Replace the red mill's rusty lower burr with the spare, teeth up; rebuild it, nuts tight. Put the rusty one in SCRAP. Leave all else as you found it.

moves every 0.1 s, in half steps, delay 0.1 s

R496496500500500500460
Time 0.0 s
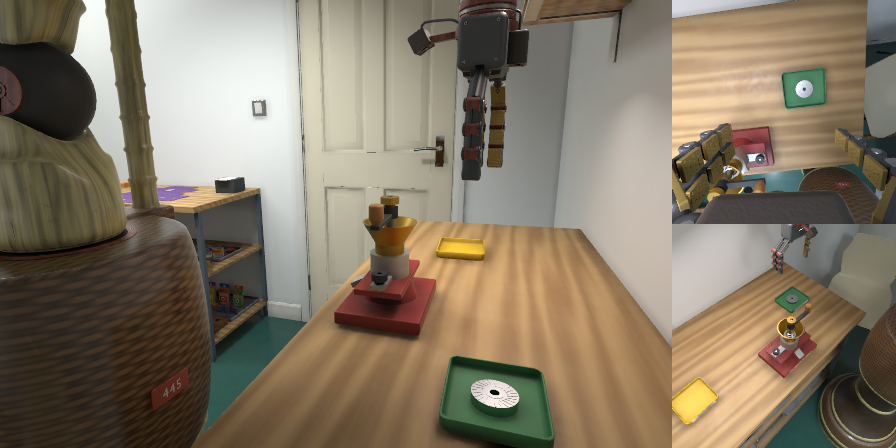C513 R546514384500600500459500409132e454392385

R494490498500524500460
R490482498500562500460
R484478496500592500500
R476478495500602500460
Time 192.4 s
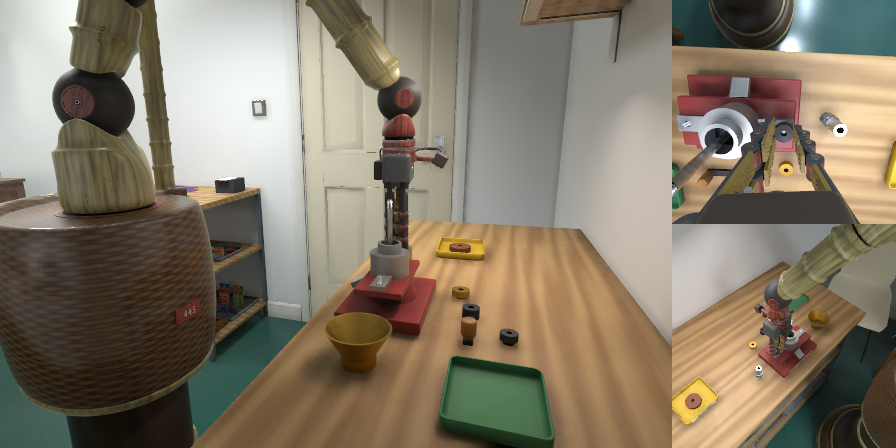C513 R530557454500600500546500589024e459410449

R498498498500628500500
R498498498500630500500
R498498498500630500500
R498498498500630500500
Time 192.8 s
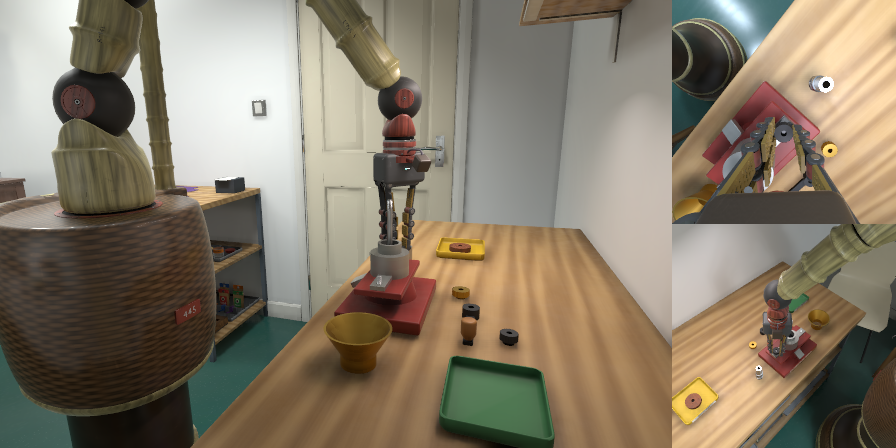C513 R530557454500600500600500510024e459410449

R496498498500630500500
R496498496500630500500
R496498496500630500500
R496498496500628500500
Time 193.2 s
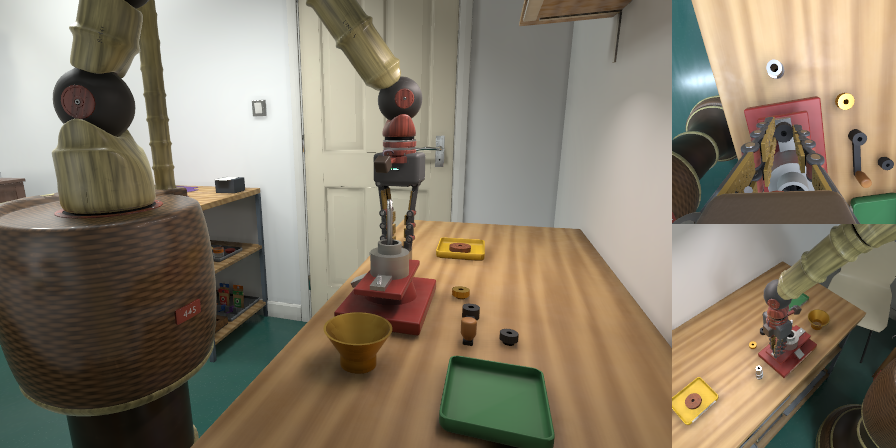C513 R530557454500600500577500436024e459410448

R496498498500628500500
R496498498500628500500
R496498498500630500500
R496498498500630500500
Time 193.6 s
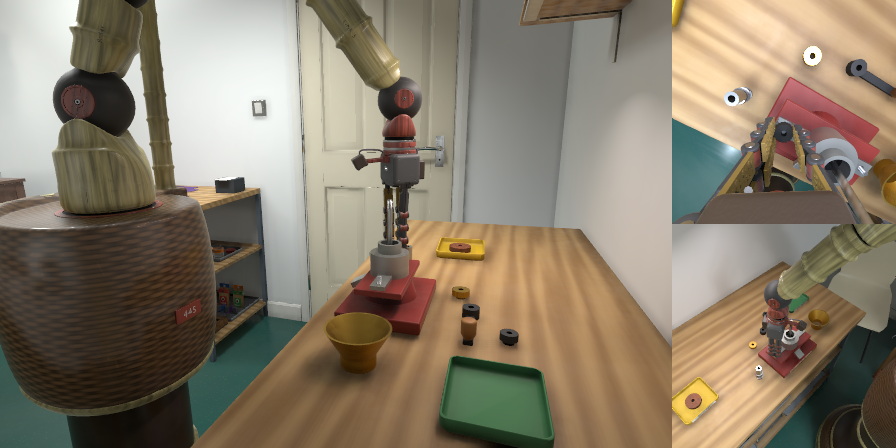C513 R530557454501600500498500400024e459410448

R494498498500628500500
R494500498500628500500
R496500498500628500500
R496500498500628500500
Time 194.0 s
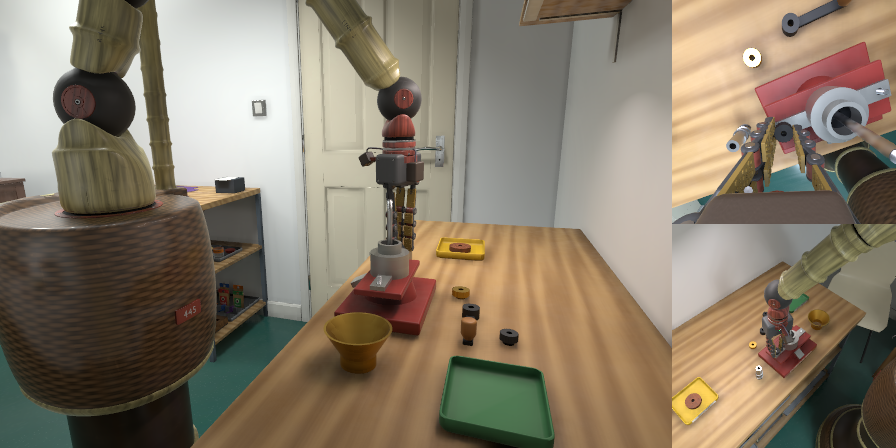C513 R530557454501600500414501448024e459410448

R496500500500628500500
R496500500500630500500
R496500500500630500500
R496500500500628500500
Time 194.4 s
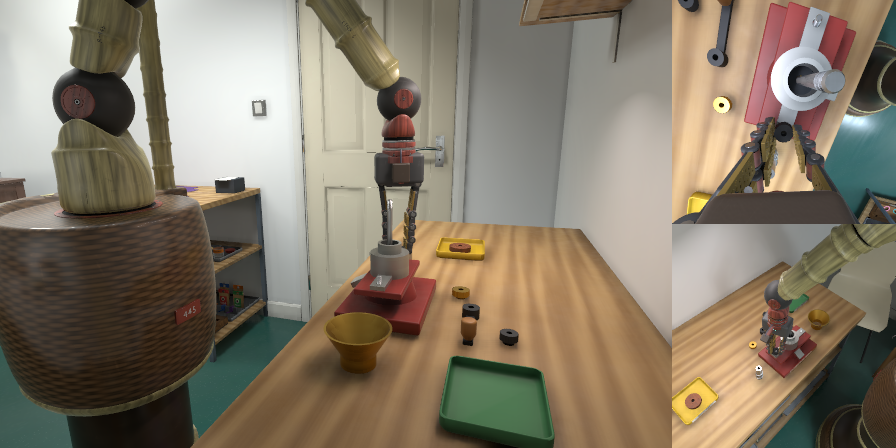C513 R530557454501600500403501524024e459410449

R496500500500628500500
R496500500500628500500
R498500500500620500500
R498500498500578500500
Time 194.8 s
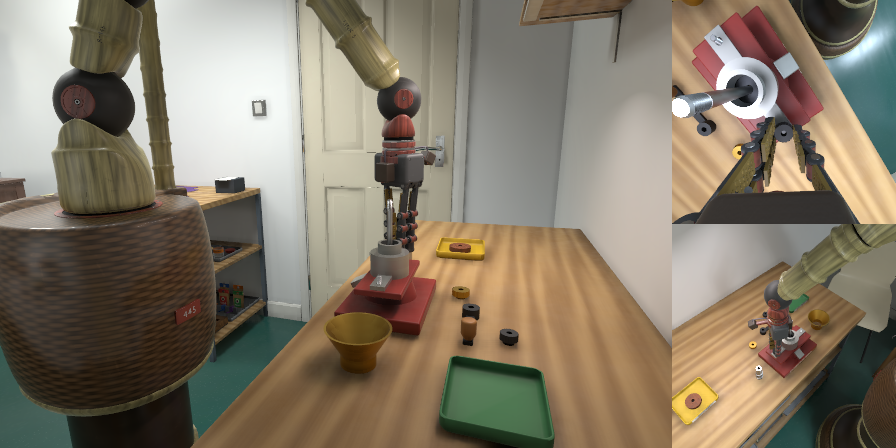C513 R530557454500600500464500593024e459410449

R498498498500534500500
hold
hold
R498498498500498500510
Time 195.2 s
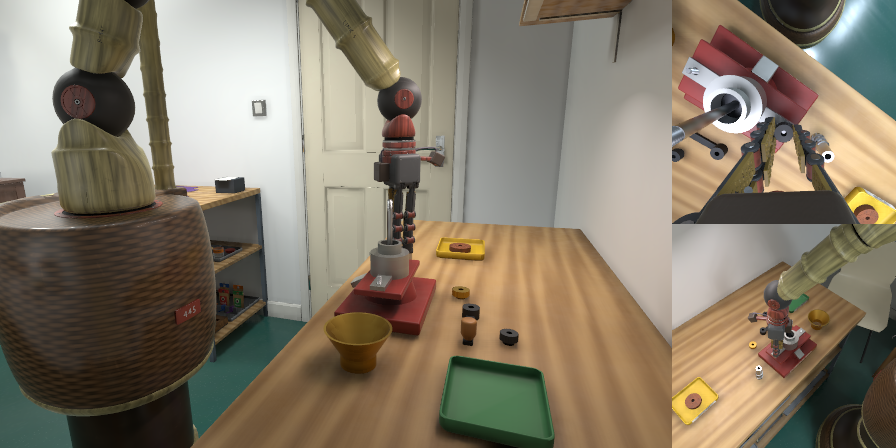C513 R530557454500600500471500596024e459410449

hold
hold
hold
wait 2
R496494500500492498500
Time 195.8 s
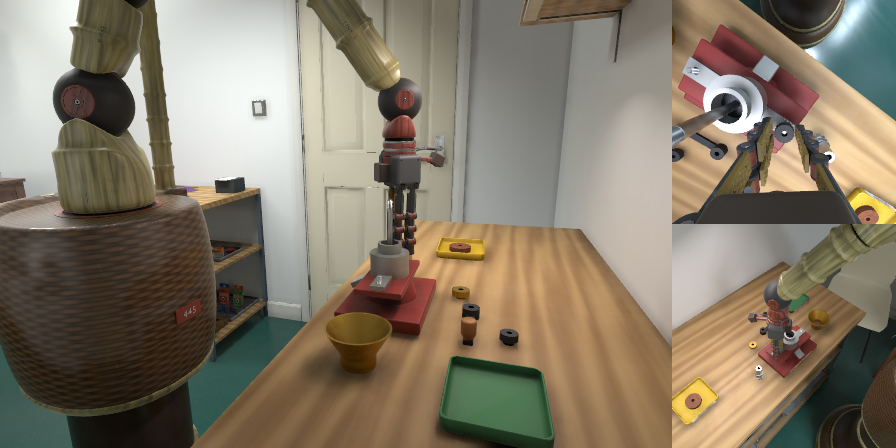C513 R530558454500600500470500595034e459410449

R496494500500450498500
R496496500500404500500
R498496500500378500500
R500496500500372500500
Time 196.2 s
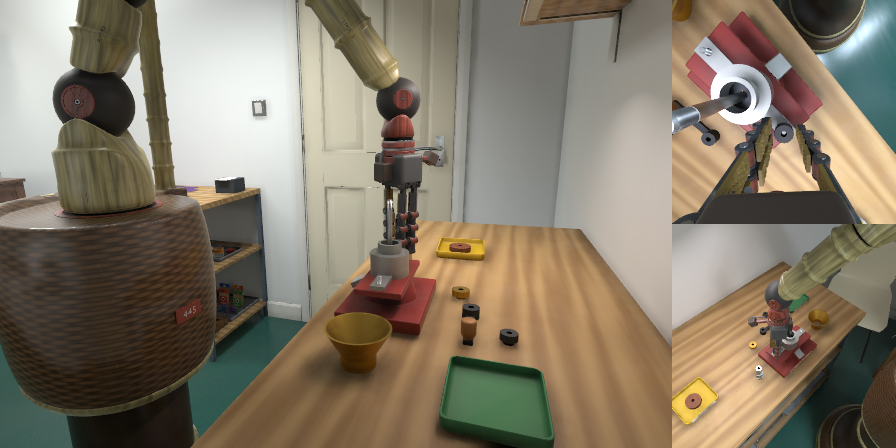C513 R530557454501600500433501574034e459410449

R498496498500372500500
R498496498500372500500
R496496498500372500500
R498496500500370500500
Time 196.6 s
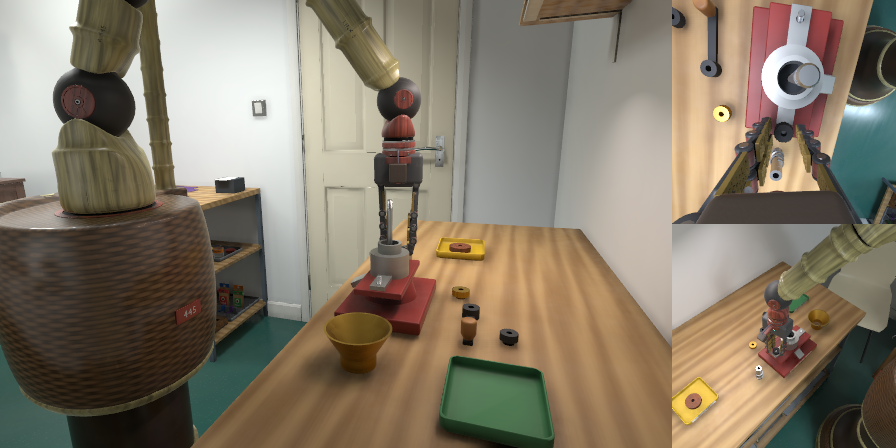C513 R530557454501600500400501494034e459410449

R498496500500370500500
R498498500500372500500
R498498498500372500500
R496496498500372500500
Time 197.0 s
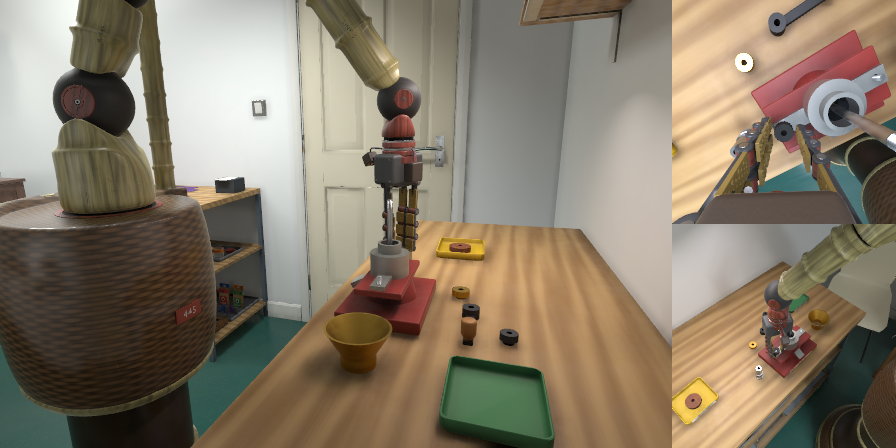C513 R530557454501600500443501418034e459410449

R498496498500372500500
R496496500500372500500
R498496500500372500500
R498496500500372500500
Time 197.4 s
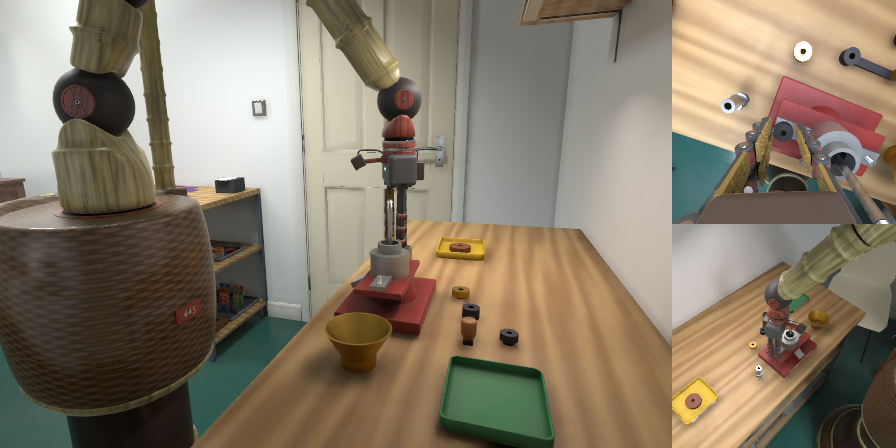C513 R530557454500600500539500408034e459410448

R498496498500372500500
R496498498500372500500
R496496500500372498500
R496496500500380498480
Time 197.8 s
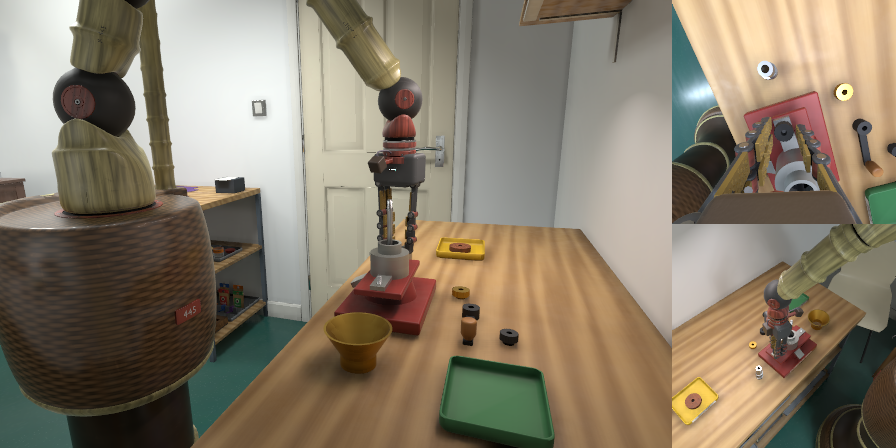C513 R530557454500600500592500462034e459410448

R498496500500420500500
hold
R498498500500494500500
hold
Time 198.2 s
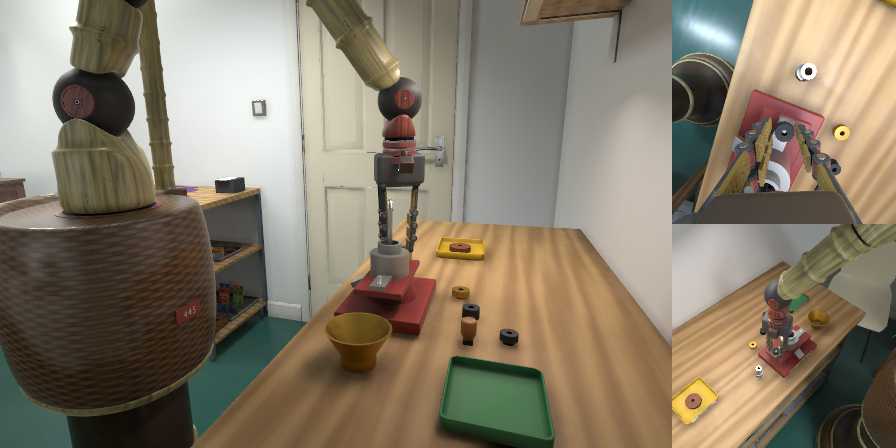C513 R530557454500600500600500507031e459410449

R496496498
hold
hold
R496496498500508500500
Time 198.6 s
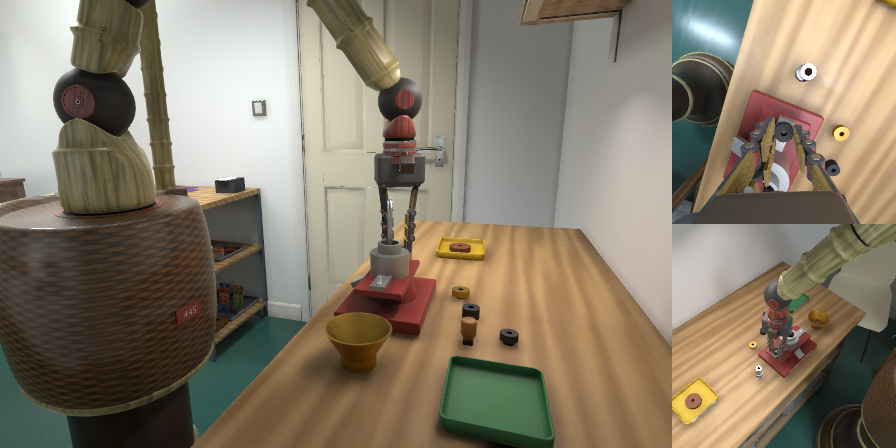C513 R530557454500600500600500508025e459410449

R496496498500550500500
R496496498500596500500
R496496498500624500500
R496496498500630500500
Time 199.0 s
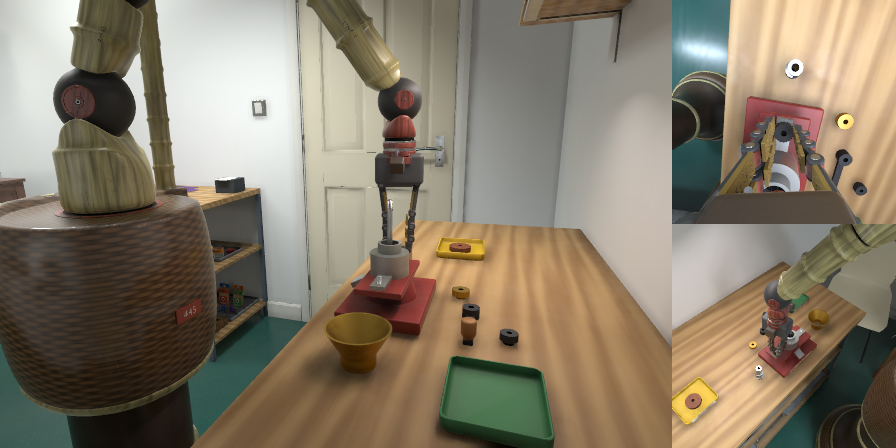C513 R530557454500600500594500466024e459410448

R496496498500630500500
R496496500500630500500
R496496500500630500500
R496496500500630500500
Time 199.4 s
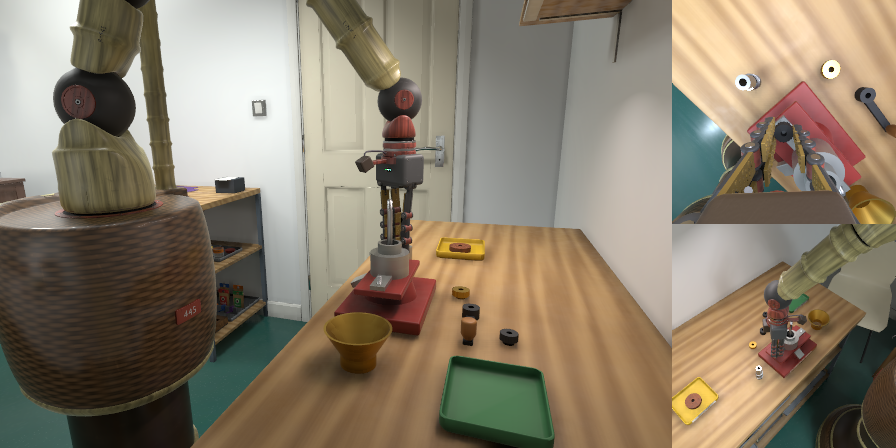C513 R530557454501600500531500405024e459410449

R496496500500630500500
R496496500500628500500
R496496500500628500500
R496496500500628500500
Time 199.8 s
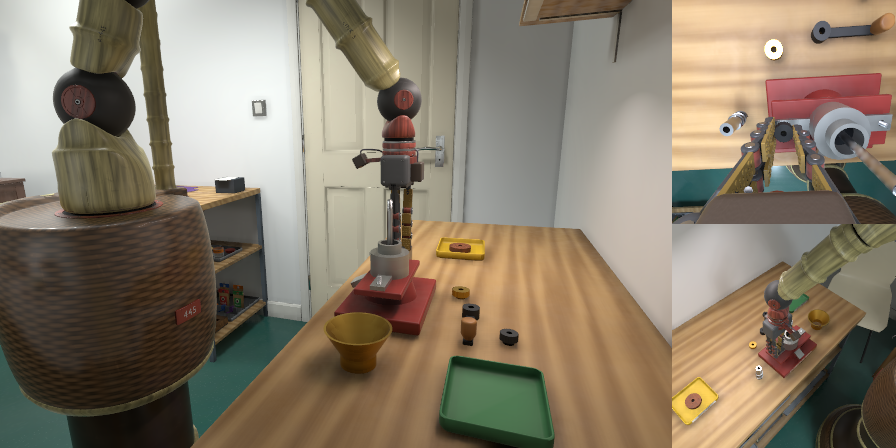C513 R530558454501600500445501416024e459410449

R498496500500628500500
R498496498500628500500
R498496498500628500500
R498496498500630500500
